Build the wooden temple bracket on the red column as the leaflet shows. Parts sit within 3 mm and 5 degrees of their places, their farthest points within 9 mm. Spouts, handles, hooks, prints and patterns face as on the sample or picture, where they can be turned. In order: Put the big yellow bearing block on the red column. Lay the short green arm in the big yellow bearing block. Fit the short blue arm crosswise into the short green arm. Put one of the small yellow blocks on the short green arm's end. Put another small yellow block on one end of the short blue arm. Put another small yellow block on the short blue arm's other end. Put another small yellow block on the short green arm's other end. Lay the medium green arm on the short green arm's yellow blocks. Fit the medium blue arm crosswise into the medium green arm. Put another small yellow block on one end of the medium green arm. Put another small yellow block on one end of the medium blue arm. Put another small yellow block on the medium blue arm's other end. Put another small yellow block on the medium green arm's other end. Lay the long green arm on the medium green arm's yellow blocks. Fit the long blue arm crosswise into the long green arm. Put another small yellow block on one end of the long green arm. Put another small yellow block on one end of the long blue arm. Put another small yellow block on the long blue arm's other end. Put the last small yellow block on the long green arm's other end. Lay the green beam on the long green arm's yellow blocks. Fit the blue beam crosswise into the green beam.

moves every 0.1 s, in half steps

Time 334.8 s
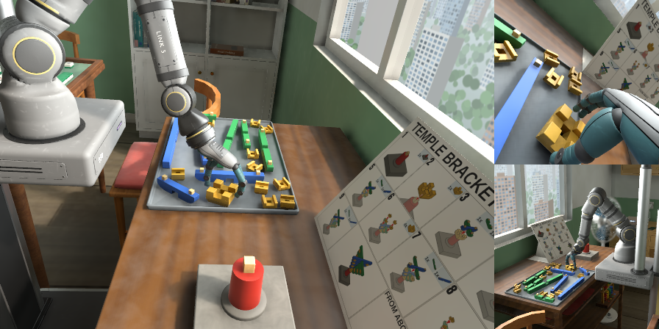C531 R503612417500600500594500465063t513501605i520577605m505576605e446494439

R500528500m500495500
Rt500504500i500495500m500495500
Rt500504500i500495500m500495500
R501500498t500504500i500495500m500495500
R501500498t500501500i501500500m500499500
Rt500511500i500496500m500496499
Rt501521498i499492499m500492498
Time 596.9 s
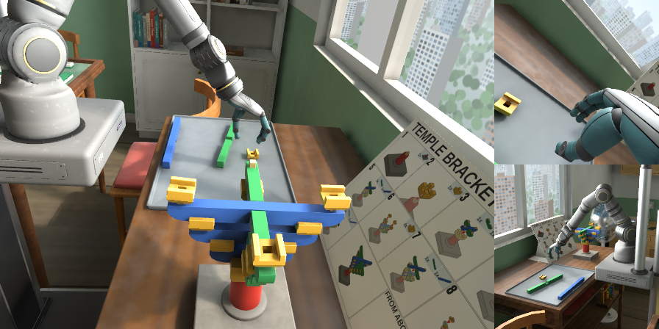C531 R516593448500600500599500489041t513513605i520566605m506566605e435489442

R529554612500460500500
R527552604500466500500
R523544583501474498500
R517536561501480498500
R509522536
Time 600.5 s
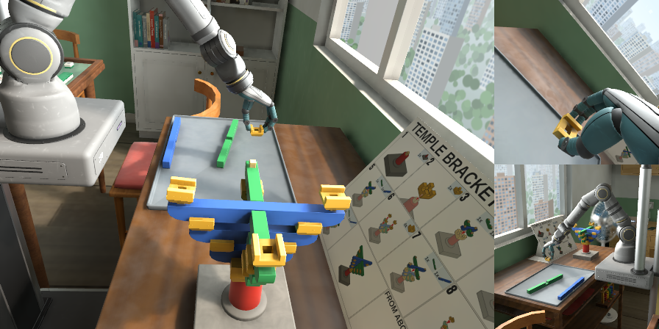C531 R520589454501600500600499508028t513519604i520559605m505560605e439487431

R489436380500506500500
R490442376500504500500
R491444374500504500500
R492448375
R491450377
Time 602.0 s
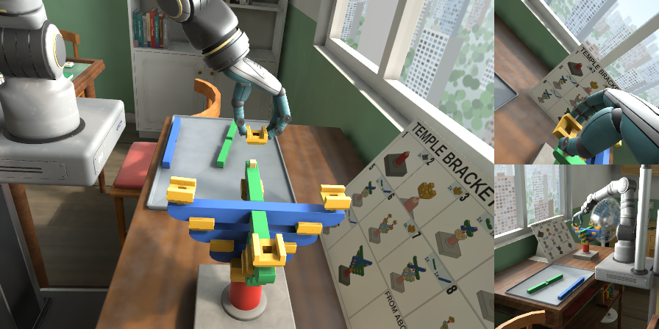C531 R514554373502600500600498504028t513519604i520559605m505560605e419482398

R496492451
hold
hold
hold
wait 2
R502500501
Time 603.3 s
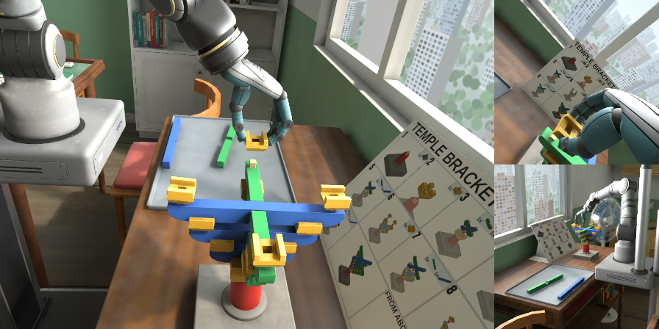C531 R514553367502600499600498504028t513519604i520559605m505560605e420483394

R505532499
R503530499502500501500
R500522500
R500516500
R500510500
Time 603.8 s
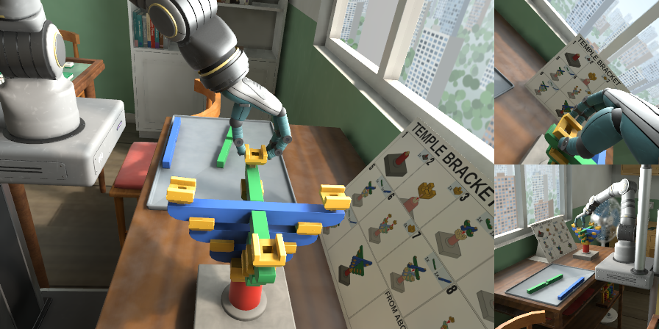C531 R514558367501600501600499504028t513519604i520559605m505560605e421484392

R502508501
hold
hold
hold
R501500498
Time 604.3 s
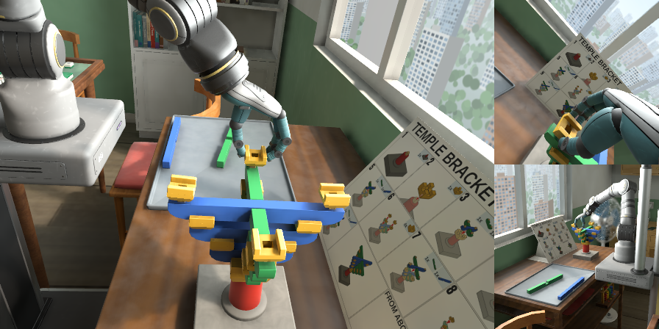C531 R515559367501600501600499504028t513519604i520559605m505559605e421485391

R502496501
R501496503494498499500
R500498504489498498500
R499500502490498497500
R499502502
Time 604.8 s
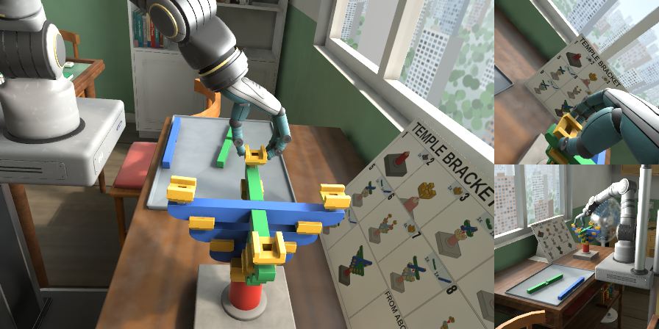C531 R514559367502600496600498505028t513519604i520559605m505559605e421484393

R500508500498500499500
R500510500
hold
R501506498
hold
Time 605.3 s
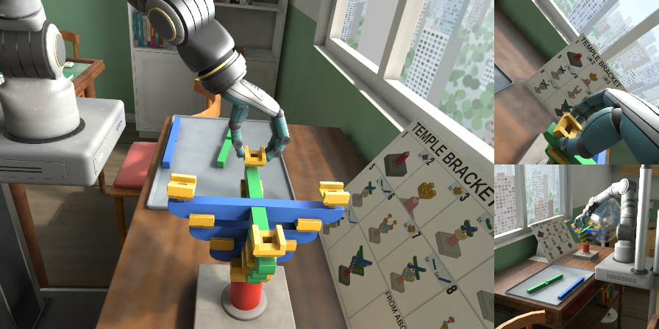C531 R514560367502600495600498505028t513519604i520559605m505559605e421484393

hold
hold
R503498499
R502494501
R501494503493500500500
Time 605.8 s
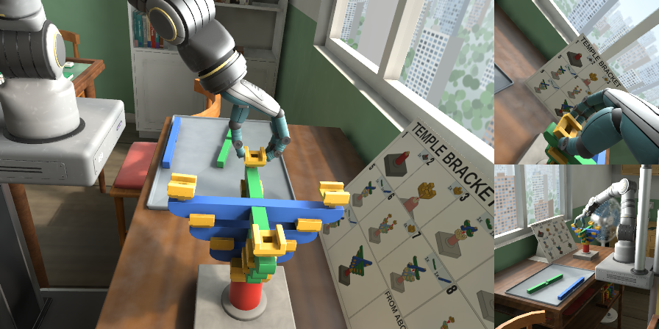C531 R514560367502600496600498505028t513519604i520559605m505559605e421484393

R499496506488498500500
R499500506488498500500
R501502503
R502506501
R501508498
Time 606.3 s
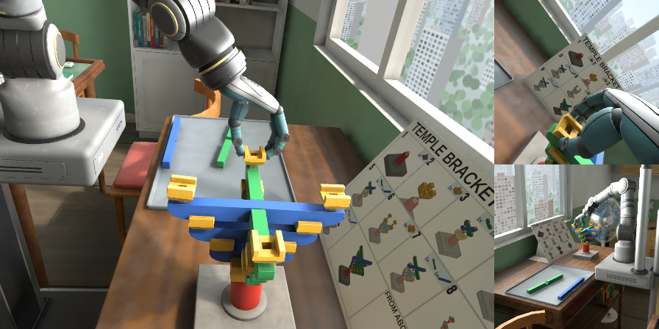C531 R514559368502599490600498506028t513519604i520559605m505559605e421483396

R500508500
hold
hold
hold
R502502497506504501500
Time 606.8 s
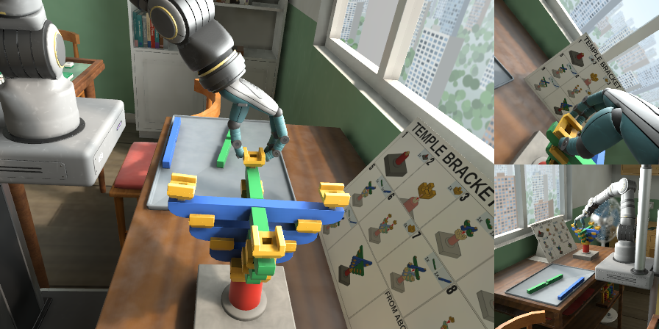C531 R514560368502599490600498506028t513519604i520559605m505559605e421483396

R505500496511504504500t501508498i499496499m500497499
R505500496511504504500t500503500i500499500m500499500
R504500498506502501500t500499500i500501500m500501500
Rt500499500i500502500m500501500
Rt500499500i500502500m500502500
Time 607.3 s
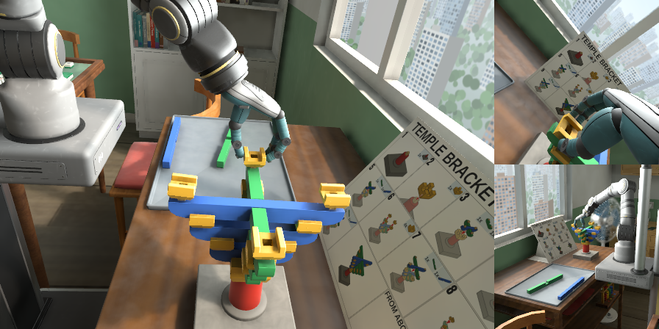C531 R514560368501600495600499504031t512517605i520560605m506561605e421483394

Rt500498500i500503500m500503500
Rt500496500i500503500m500504500
Rt500497500m500502500
Ri500502500m500501500
Rm500501500
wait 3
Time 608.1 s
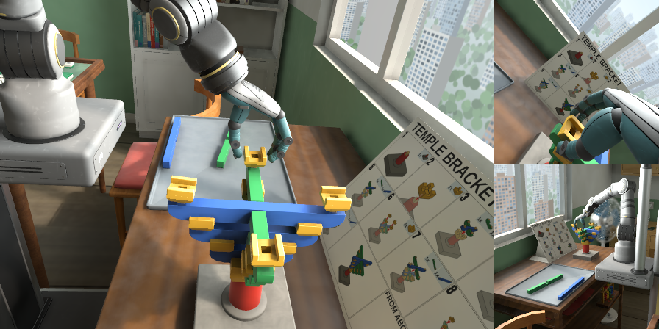C531 R514560368501600495600499504039t512514605i520565605m506565605e421483394

R502482508
R506470522t500503500i500498500m500497500
R510480557t500506500i500495500m500495500
R516504591
R521528614t500502500i499500500m500499500
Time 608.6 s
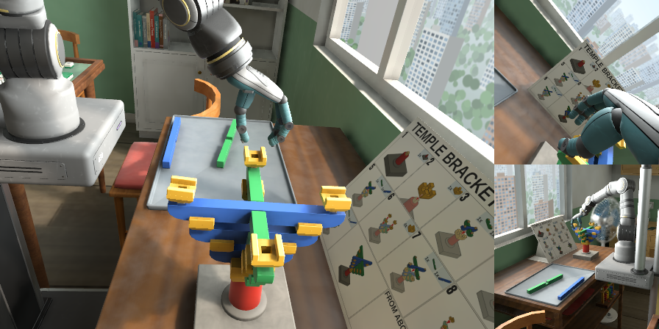C531 R516558378501600495600499504030t512519605i520560605m506561605e421482399

R522542624t501506499i499498500m500498500
R521548626t500501500i500499500m500499500
R519552625t501505499i500497500m500497500
R517552626t500499500i501500500m500499500
R512554625t500498500i500499500
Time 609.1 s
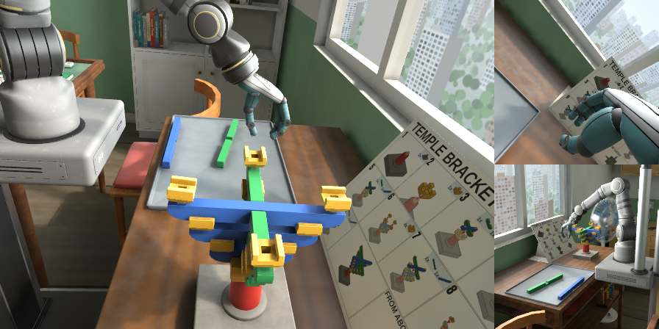C531 R520568402501600495600499504024t513522604i520559605m506559605e426481407

R506554629
R498554629
R491552629502502501500
R485552628e525510572
R479552627502506501500i500501500e519514578
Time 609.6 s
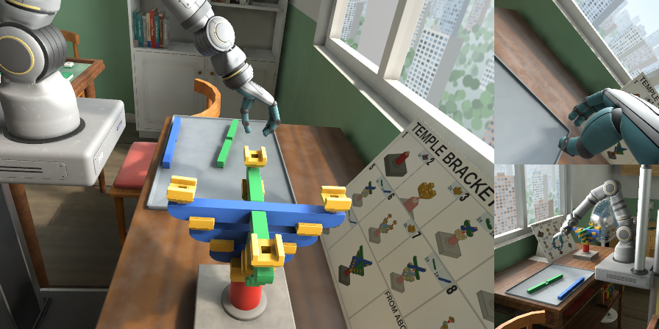C531 R518580432500600496600500503027t513520604i520559605m506559605e433482419

R474552624503508499500e515516581
R466550624503510499500
R463550622504510498500
R459552622505512499500
R458552619505512499500
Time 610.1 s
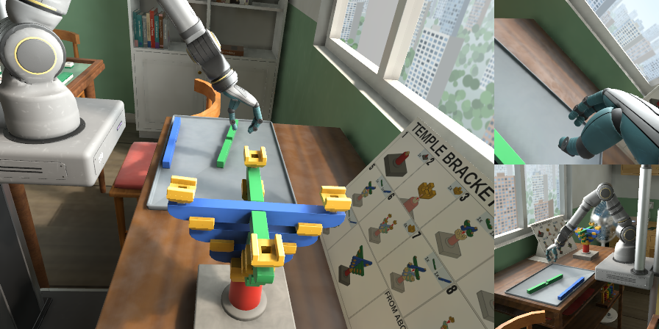C531 R511592459500600498600500495027t513520604i520559605m506559605e435487436

R458552615504510500500
R460550607504508500500
R467546587504508500500
R477538563
R486524536
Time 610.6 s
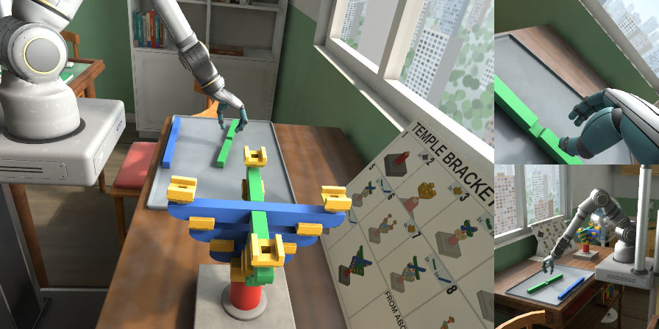C531 R503602478500600500599500489027t513520604i520559605m506559605e437493449

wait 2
R501500498500500500500
hold
R501502498
R501516498
R503536499
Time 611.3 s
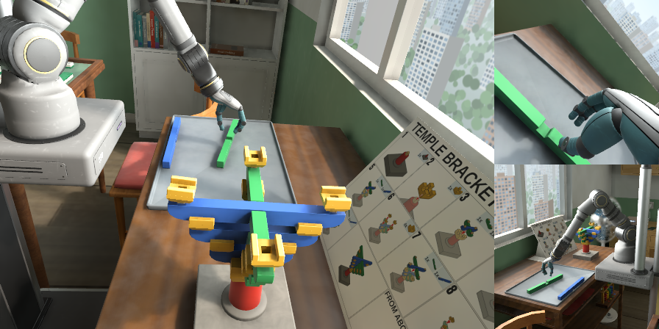C531 R503604480500600500599500489027t513520604i520559605m506559605e437495451

R503548499
R503550499t500502500i500498500m500497500
R501540498t500504500i500496500m500495500
R499528497i500496500
R501514498t500504500i500496500m500495500
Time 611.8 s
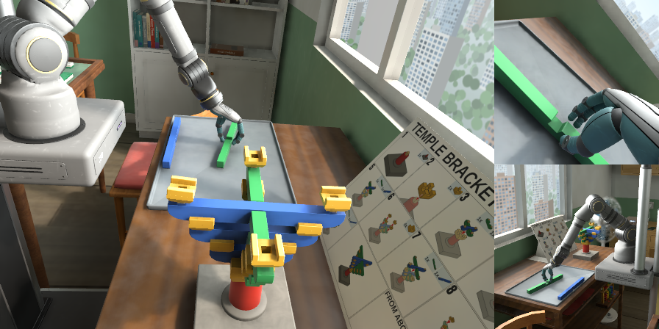C531 R503613480500600500599500489021t513523604i520556605m506555605e439501457

Rt500503500i500496500
Rt500499500i500501500m499500500
Rt501507498i500498499m500498498
Rt501516495i499494498m500494497
Rt502522492i499490497m500490496
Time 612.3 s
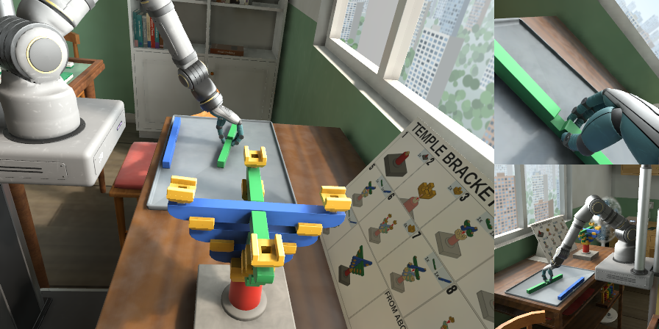C531 R503614480500600500599500489014t513527603i520553604m506553604e439502458

Rt502520492m499489495
R499498497t502520492i499490497m499488495
R499498495t502519493
Rt502518493
Rt501517494i498492497m499490496
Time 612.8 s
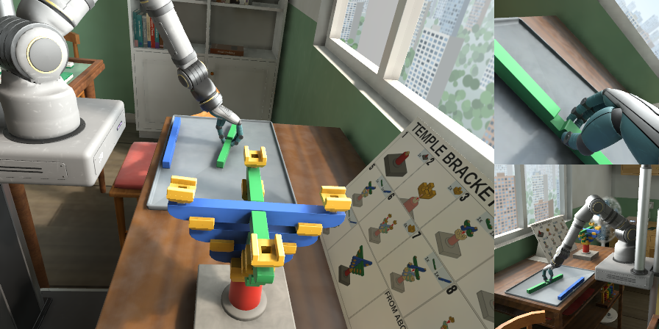C531 R503614479500600500599500489013t513527604i520552605m506552605e439501458

Rt501515495i499493498m499491497
Rt501513496i499494498m499492497
Rt501512496
R501486498t500511497i499495499m500493497
R501464498t500510497i499496499m500494497
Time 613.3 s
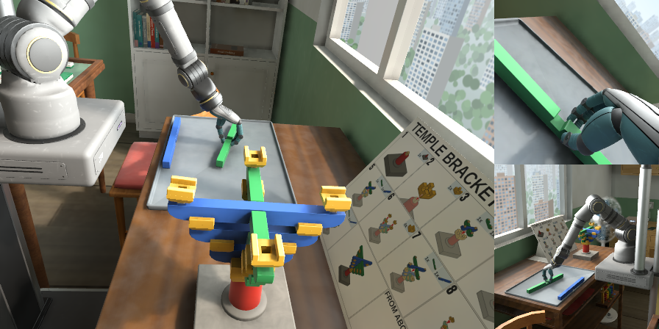C531 R503613479500600500599500489014t513526604i520552605m506552605e439501458

R504432493
R506402485
R514384471m499495498
R522376455
R533384436
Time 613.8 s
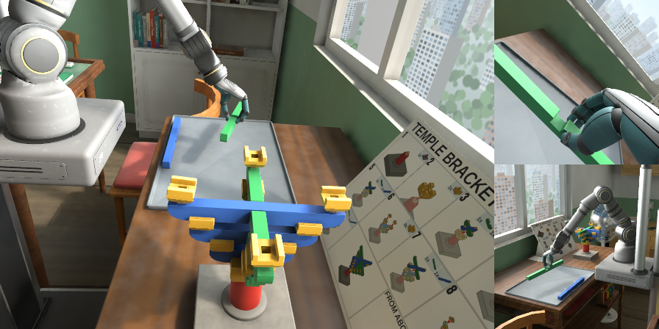C531 R505594476500600500599500489014t513526604i519552605m505552605e435490444

R540394419
R549410406
R553426394
R557440387
R560452382500498500500
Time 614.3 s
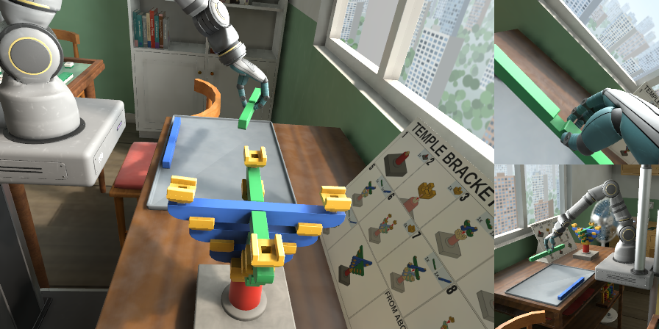C531 R515575456500600500599500489014t513526604i519552605m505552605e431483429

R562460379498496499500
R561466376498494499500
R557470371498494499500
R553472371
R545472369499494497500
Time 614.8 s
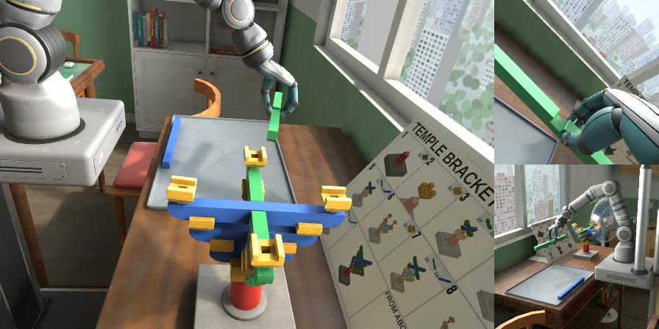C531 R528567430500600500600500492014t513526604i519552605m505552605e433483420

R537470366499494497500
R527470363499492497500
R518470362
R508468361501492498500
R498468362
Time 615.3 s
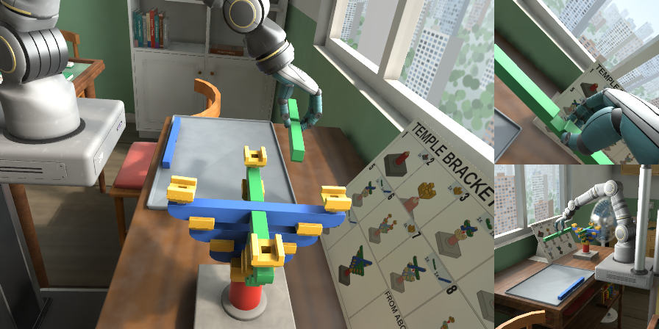C531 R534561401502600500600498496014t513526604i519552605m505552605e435484408

R486468362501492498500
R475468365
R467470367498492499500
R459470369498494499500
R455472371498494499500t499511497i500495498m500494498
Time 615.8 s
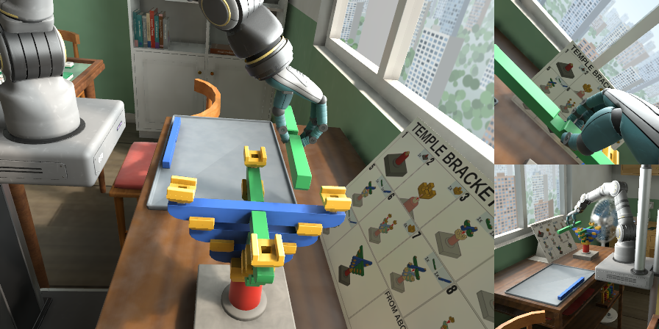C531 R528554369503600500600497502014t513526604i519552605m505552605e433486397

R450470371501494498500
R451472374501494498500
R452476377e487522444
R457482391500496500500
R467490411
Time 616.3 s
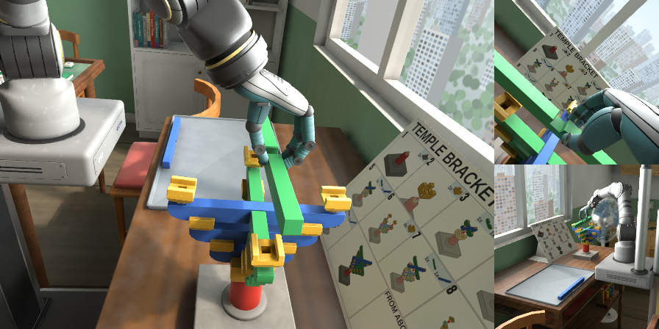C531 R518549343504600501600496506014t512526604i520552604m505552605e430490386

R477496440
hold
R497498489
hold
R500500500
hold
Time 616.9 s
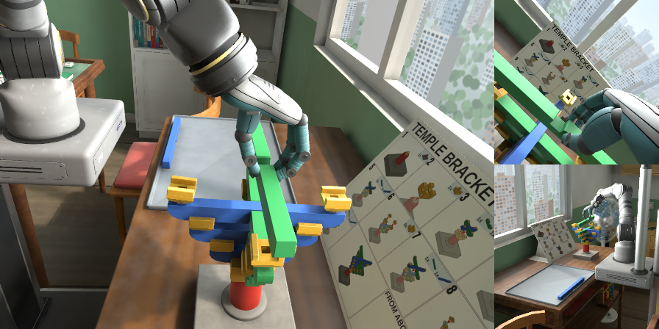C531 R516548337503600501600497506014t512526604i520552604m505552605e430492382

R502504501502502501500t502511497i499496499
R502512501503506502500
R502518501505508503500
R501522503
R499520502
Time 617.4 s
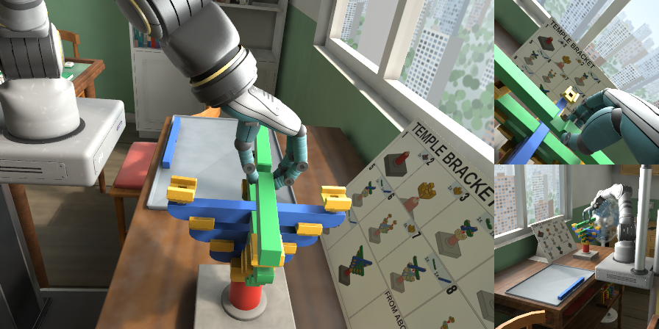C531 R516551337502600503600498502014t513526604i520552605m505552605e430492382

R500518500
R501512498
hold
hold
hold
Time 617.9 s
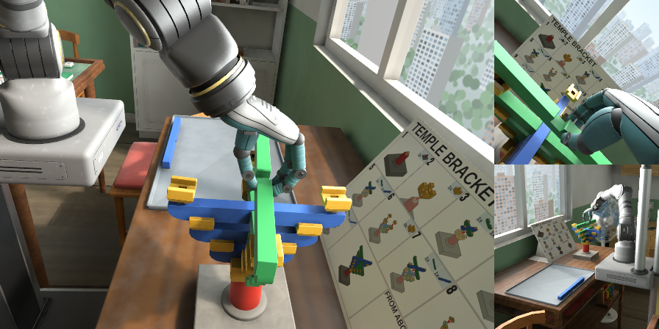C531 R516553337502600503600498502014t513526604i520552605m505551605e430493382

R500498500
R501496498500498500500
R501494498500492500500t500510497m500495498
R502496501499488497500
R502498501499490497500
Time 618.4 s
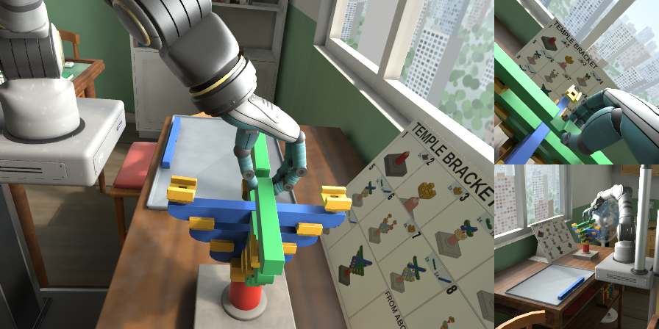C531 R516553337503600503600497507014t513526604i520552605m505552605e430493381

R501502503
R500506500500498500500
R500508500
hold
R500504500
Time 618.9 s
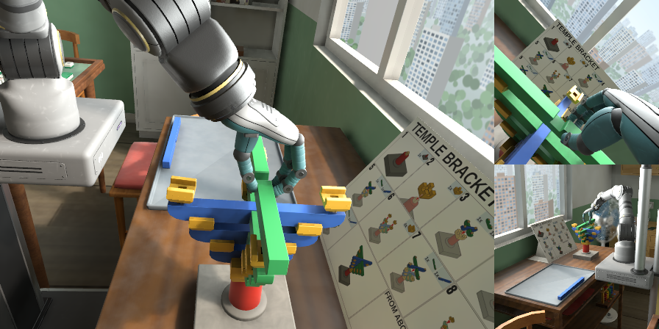C531 R516554337503600503600497508014t513526604i520552605m505552605e430494380

hold
hold
hold
R501494498
R501488498
